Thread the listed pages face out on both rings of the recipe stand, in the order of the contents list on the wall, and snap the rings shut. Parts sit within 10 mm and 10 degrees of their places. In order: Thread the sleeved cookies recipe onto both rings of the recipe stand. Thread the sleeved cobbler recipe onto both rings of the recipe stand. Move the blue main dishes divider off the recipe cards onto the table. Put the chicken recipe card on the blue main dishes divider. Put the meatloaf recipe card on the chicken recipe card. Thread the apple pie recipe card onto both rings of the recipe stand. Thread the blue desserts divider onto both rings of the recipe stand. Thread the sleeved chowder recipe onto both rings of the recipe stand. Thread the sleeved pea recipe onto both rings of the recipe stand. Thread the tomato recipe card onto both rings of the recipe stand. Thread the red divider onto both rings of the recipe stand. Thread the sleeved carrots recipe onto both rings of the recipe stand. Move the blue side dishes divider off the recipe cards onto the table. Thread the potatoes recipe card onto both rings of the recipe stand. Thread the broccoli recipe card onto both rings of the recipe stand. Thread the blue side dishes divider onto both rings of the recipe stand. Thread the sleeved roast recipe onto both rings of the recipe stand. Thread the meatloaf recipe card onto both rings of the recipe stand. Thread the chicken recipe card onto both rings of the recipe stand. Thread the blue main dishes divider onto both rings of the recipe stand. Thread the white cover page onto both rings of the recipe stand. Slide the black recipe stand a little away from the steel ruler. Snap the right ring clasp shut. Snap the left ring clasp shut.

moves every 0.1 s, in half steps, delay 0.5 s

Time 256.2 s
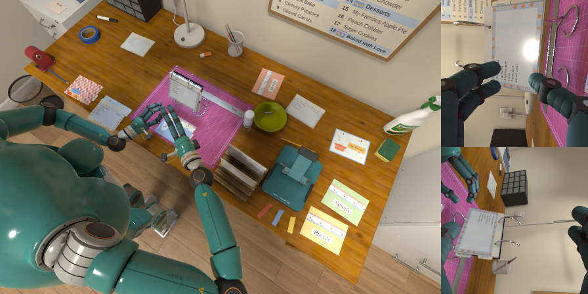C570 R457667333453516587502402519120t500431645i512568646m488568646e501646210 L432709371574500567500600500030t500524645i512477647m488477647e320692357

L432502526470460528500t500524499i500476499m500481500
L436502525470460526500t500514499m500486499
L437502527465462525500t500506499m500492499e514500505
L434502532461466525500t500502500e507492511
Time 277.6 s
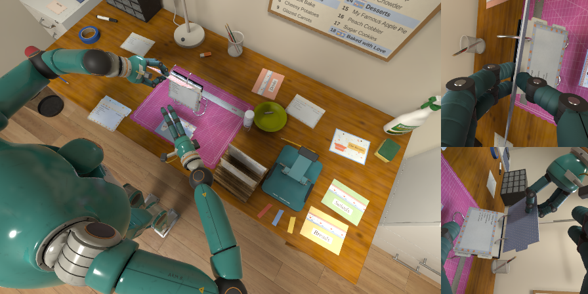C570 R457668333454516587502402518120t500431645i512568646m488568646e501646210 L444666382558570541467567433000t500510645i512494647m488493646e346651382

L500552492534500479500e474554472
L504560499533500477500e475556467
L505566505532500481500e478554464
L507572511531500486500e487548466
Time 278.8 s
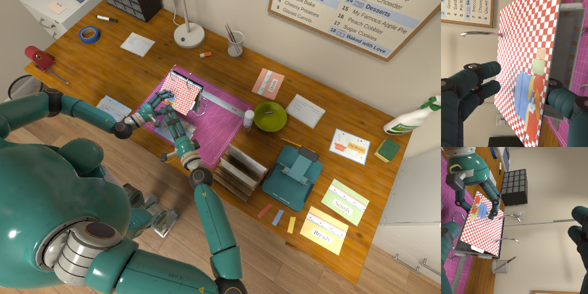C570 R457667333454516587502402518120t500431645i512568646m488568646e501646210 L444700379575505567499600494031t500525645i512477647m488477646e332683367

L451492461t500499500e461506493
L466492472e472504495
L484498486e487502497
L495500495
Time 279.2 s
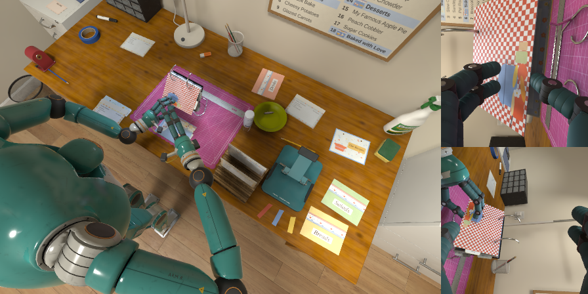C570 R457668333454516587502402518120t500431645i512568646m488568646e501646211 L441711378575501567500600499031t500525645i512477647m488477646e331687363

hold
hold
R494500516500508500500 L489492505495504505500
R489498538500518500500 L473482509489510513500
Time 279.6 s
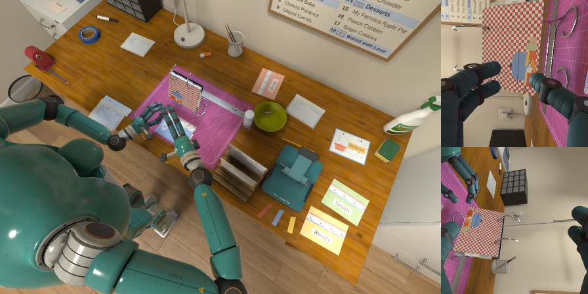C570 R457667333454516587502402518120t500431645i512568646m488568646e501646210 L432710371575501566499600499030t500524645i512477647m488477646e323689362

R483494564505530503500 L459468519477516516500
R482494589510540506500e517524605 L451458525463520516500
R476494607510548506500 L450452529456524507500
R473494619505552505500 L454454528454524497500
R468496618494554500500 L453452525455526487500e409396515
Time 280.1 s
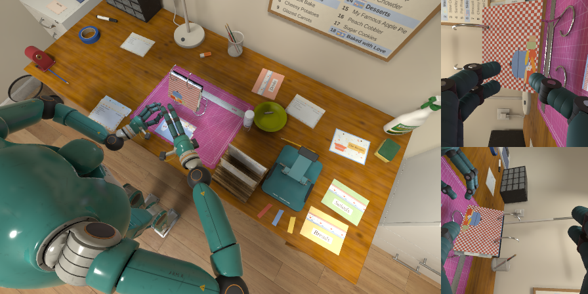C570 R456668336457515589503402518120t500431645i512568646m488568646e501646212 L430708371576505565497600497030t500524645i512477647m488477646e321688363

R465496612484554494500 L452444521460530479500e403410494
R469496589479544491500 L452446512474530480500
R474498567482536492500 L455454503487528483500
R481496554484532496500e440496604 L462454497496526483500
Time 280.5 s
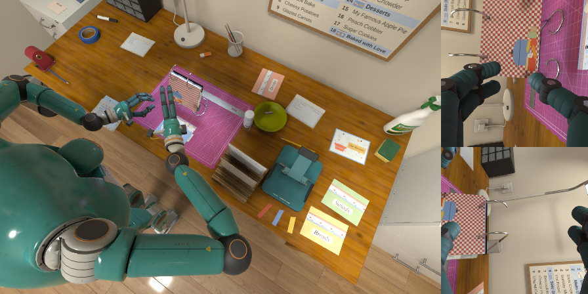C570 R453666356486508599511401510120t500431645i512568646m488568646e505650233 L421700376584526548486595472030t500524645i512477647m488477646e306670373

R482496558486532495500e433490600 L459454494501526487500
R482496575486536495500e415488604 L449446488513530493500
R483498585488538495500e400486602 L444438483522534498500
R499506583493528496500e421488572 L445434477530538503500
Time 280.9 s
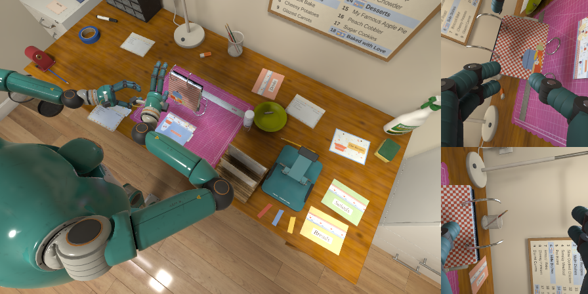C570 R447665377520518596511402516120t500431645i512568646m488568646e495658271 L411689379594524523490587452030t500524645i512477647m488477646e287652373

R521514573496516499500e454490537 L451430471535542508500
R535514547498506500500 L457430468534544510500
R532506519 L459430467530546511500
R521504503 L461432469525546508500
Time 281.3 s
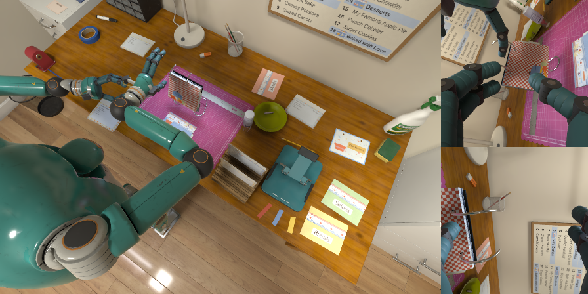C570 R444665391544527586513404523120t500431645i512568646m488568646e480657293 L401678377598517504486590459030t500524645i512477647m488477646e273654362

R508500498 L464430472517546502500
R491496488 L472442478510538498500
R479492476 L482462486502526493500
R485486456 L494482491
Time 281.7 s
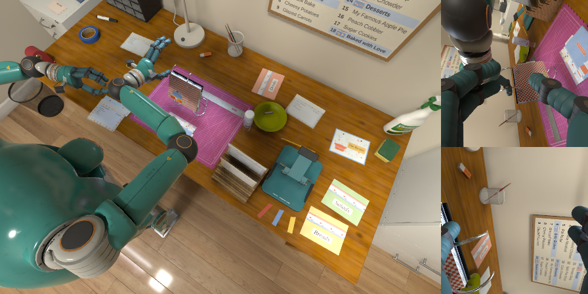C570 R448667404553529580515404525120t500431645i512568646m488568646e469654304 L390664371594526479471595487030t500524645i512477647m488477646e265648356

R505484439 L499494496500504498500
R545490433e558498454
R578498443e573494438
R582508483e554496451
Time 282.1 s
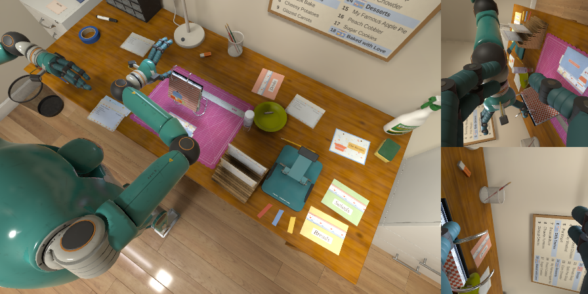C570 R448667402553529580514404525120t500431645i512568646m488568646e470655303 L383651365584531456469595507030t500524645i512477647m488477646e266642358

R566516524e525498477
R547516531e510498491
R533510516
R521502503
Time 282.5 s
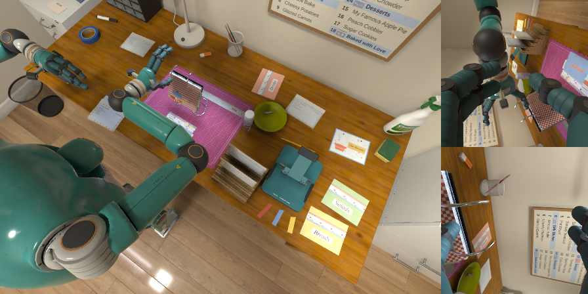C570 R453664389553528580514404524120t500431645i512568646m488568646e477655297 L382649364583529453471595508030t500524645i512477647m488477646e267643359

R513500495
R498498492
R484496487
R469486467
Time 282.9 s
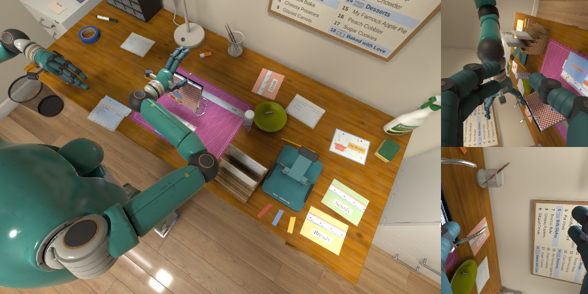C570 R466667392553528580514404524120t500431645i512568646m488568646e485655290 L382650364583529453471595508030t500524645i512477647m488477646e267643359

R462480442502496500500e511498487
R469484419505482503500e540498446
R480494406510464506500e565500399
R493502407516454506500
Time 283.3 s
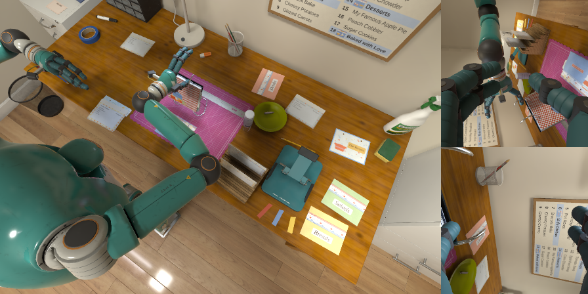C570 R467667391553528580515404524120t500431645i512568646m488568646e486655288 L382650364583529453471595508030t500524645i512477647m488477646e267643359

R501508417520450507500
R504510420523446509500
R503510417521444509500
R503510408512442505500
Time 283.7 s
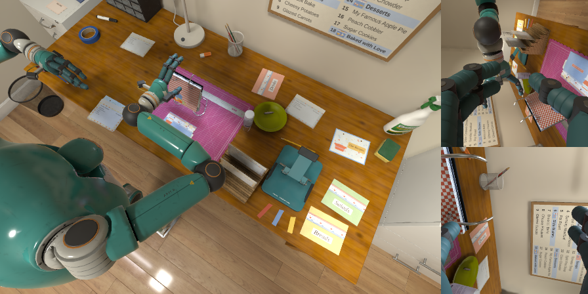C570 R460664377545527585513404523120t500431645i512568646m488568646e490655283 L382649364583529453471596508030t500524645i512477647m488477646e267643359

R500510405502442500500
R498510412495444497500
R498510420493448496500
R499508440495458497500
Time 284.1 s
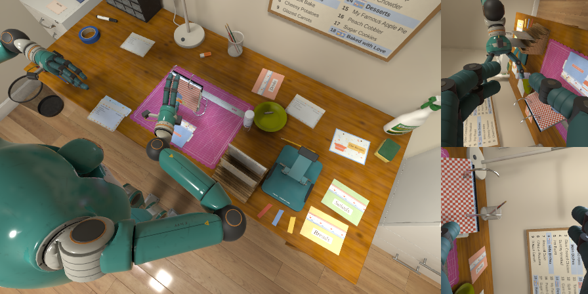C570 R459665360509514599511401513120t500431645i512568646m488568646e503654251 L382650364583529453471595508030t500524645i512477647m488477646e267643359

R502506460498470499500
R501502481
hold
R498500500500498502500
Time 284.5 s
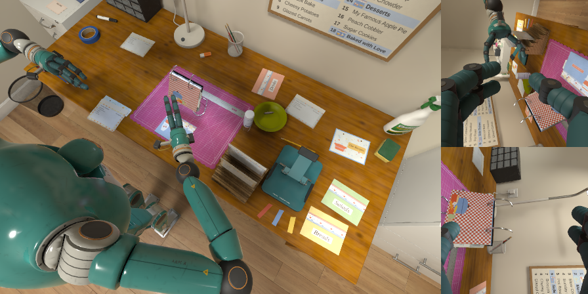C570 R458666341469514594506401516120t500431645i512568646m488568646e504645220 L382649364583529453471595508030t500524645i512477647m488477646e267643359

hold
R502500500500500500500
R500500500
R500500500t500504500i500496500m500496500
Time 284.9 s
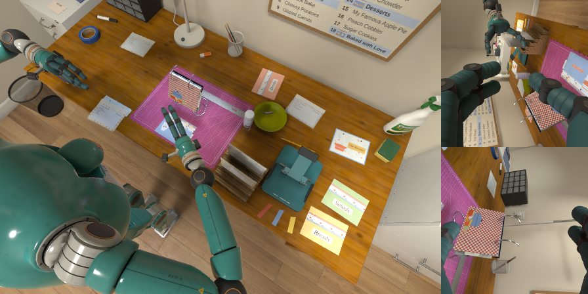C570 R457667333453516587501402519120t500431645i512568646m488568646e501646210 L382650364583529453471595508030t500524645i512477647m488477646e267643359

R506500499500496494500t500512500i500488500m500488500e500500500 L503500497498500499500
R514498497499492488500t500512500i500488500m500488500 L509500496497498497500
R521496501498488478500t500509500i500488500m500488500 L513500495495496495500
R526494506498484468500t500505500i500488500m500488500 L513498495494494491500
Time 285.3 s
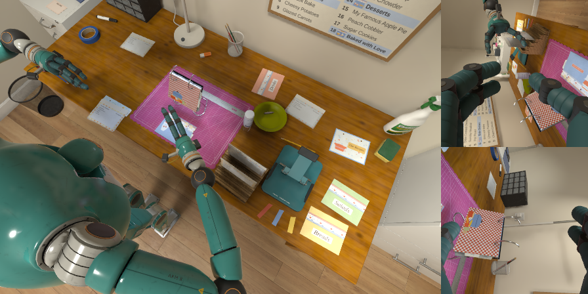C570 R458667333453515587502402518120t500431645i512568646m488568646e500647210 L382649364583529453471595508030t500524645i512477647m488477646e267643359

R525496516493482458500t500504500i500488500m500487500 L515500494490490486500
R523496525490484455500t500505500i500488500m500488500 L515500494488488485500
R521494532490486453500t500507500i500488500m500488500 L515500496485486483500
R519494532490488453500t500509500i500488500m500488500 L517500496485486481500
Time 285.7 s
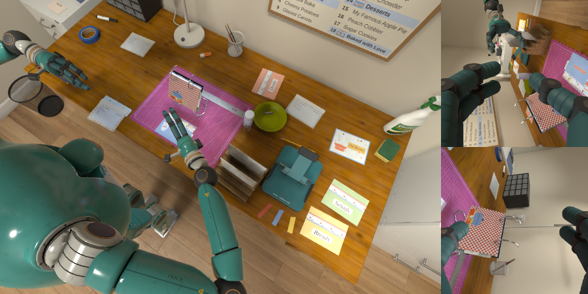C570 R459667332450519585495402519098t500442645i512557647m488557646e501646210 L383649363584527453473596506030t500524645i512477647m488477646e267644359

R518492530488490454500t500510500i500488500m500488500 L519500495485484481500
R517492527488490454500t500510500i500488500m500488500 L521500495485484481500
R520492520488490452500t500509500i500488500m500488500 L523500494485484481500
R522494513486488452500t500512500i500488500m500488500 L526500495485482481500
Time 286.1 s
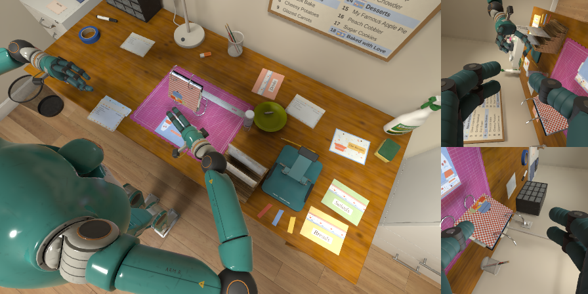C570 R464666336449539577463409521078t500448646i512543647m488542646e504633217 L387649362589515458482598497030t500524645i512477647m488477646e267650357

R524494504486486454500t500512500i500488500m500488500 L529500493485482483500
R526494495487484456500t500512500i500495500m500495500 L533500493486482485500
R531494486487482456500t500512500i500495500m500495500 L541500491488480486500
R534494479485480456500t500513500i500496500m500497500 L548502488490480492500
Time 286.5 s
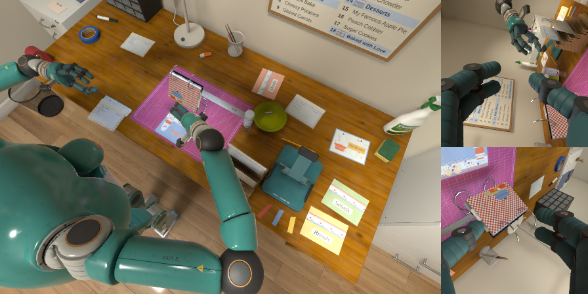C570 R468665342460561569434429524052t500459646i512529647m488528647e507622228 L391649361595498468497599484030t500524645i512477647m488477646e267660353

R536496470485476458500t500502499i500497499m500497499 L554502484494486500500
R540496463486474460500t500506498i500493498m500493498 L553502482500492506500
R546496455485470465500t500502500i500499500m500499500 L545504482506498515500
R549494448485466467500t500508498i500496499m500496499 L535504483512504522500
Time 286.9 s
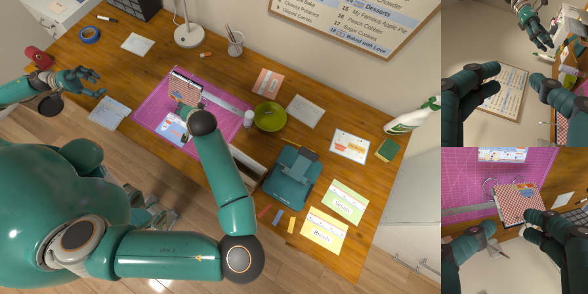C570 R474664342477578558412458522027t500473646i512518647m488517647e507617236 L398648360597483482512596474030t500524645i512477647m488477646e271671349

R552494445486464471500t500512496i500493498m500494498 L523502484514510523500
R555496442485462475500t500499500i500501500m500501500 L513500486514514523500
R559496441486458479500t500497502i500504501m500504501 L503502489514516521500
R559494441489456482500m500505502 L498500490513516519500
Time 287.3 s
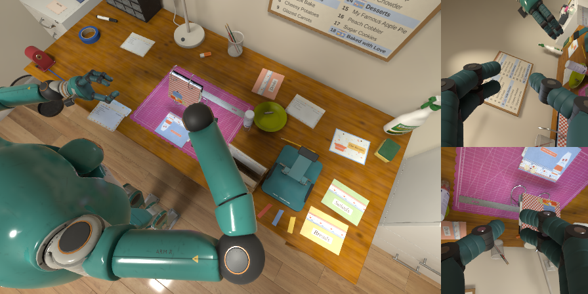C570 R482664335493589546401489508013t500482645i512512646m488512646e506613236 L409649357598483491514595473030t500524645i512477647m488477646e277670356

R560494445490454484500i500503501 L494500491513518517500
R560496452492454484500 L491498490512520515500
R557500458495456479500 L487500491510522516500
R555506465495458474500 L485498489510522516500e500474502
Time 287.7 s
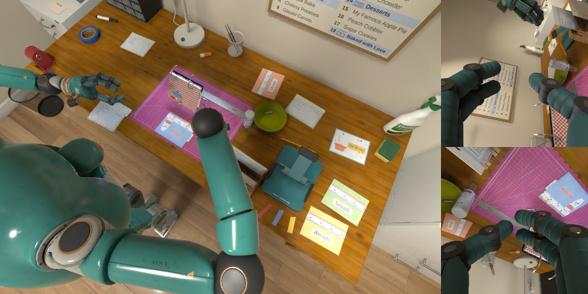C570 R494663322501594535402509481005t500488643i512510645m488510645e505610229 L414649353599500483497598482030t500524645i512477647m488477646e282648371

R551516474496462470500 L485498489510522514500e502484501
R547528484497468466500 L485498489509522510500e505486503
R538540494498476469500 L489498490508518508500e507490504
R528550503499484480500 L495500489506514507500e510494506
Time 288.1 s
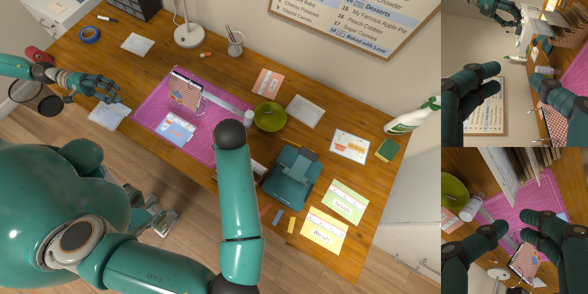C570 R507662310503596529416518449011t500485645i512514646m488513647e503608220 L412650351594514470483598493030t500524645i512477647m488477646e283635374

R518542506501492489500 L502498491503510503500
R510532506 L506500492
R503520503 L505502495
hold
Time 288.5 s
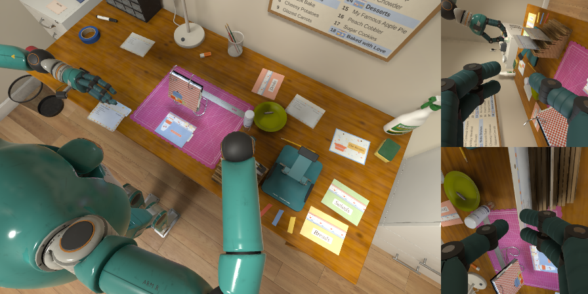C570 R518666305517594529438533429011t500485645i512514646m488513647e501608214 L409650348587526457473596504030t500524645i512477647m488477646e283630374

hold
R498510500500498500500
R498520500
R500528500500498500500
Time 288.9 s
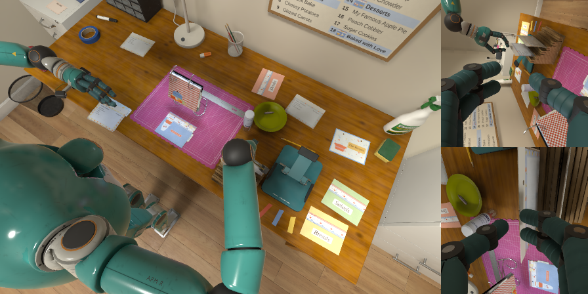C570 R522674306522593530444537426011t500485645i512514646m488513647e501610215 L409650346583529453471596507030t500524645i512477647m488477646e285629376

R500528500500498500500
R500526500
R500524500
hold
